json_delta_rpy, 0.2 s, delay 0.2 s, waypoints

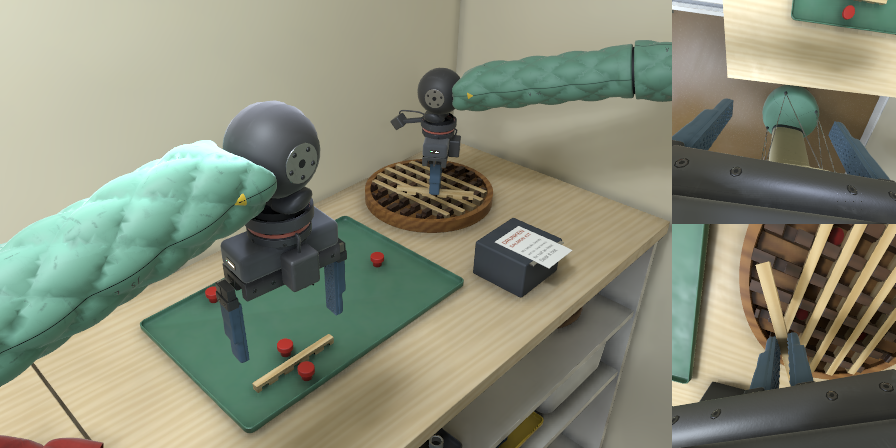R 890 -407 87, 0 1 -100, 65 -76 -1, 11. L 507 181 297, 0 0 -100, 0 -100 0, 110. Camera 32 442 769, 69 -48 -54, -59 -81 -4

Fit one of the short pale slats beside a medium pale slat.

{"right": {"position": {"x": 33.3, "y": -56.6, "z": -0.1}, "rotation": {"roll": -0.6, "pitch": -0.2, "yaw": -12.5}, "grip": 0.00}, "left": {"position": {"x": -0.3, "y": -0.4, "z": 0.1}}}
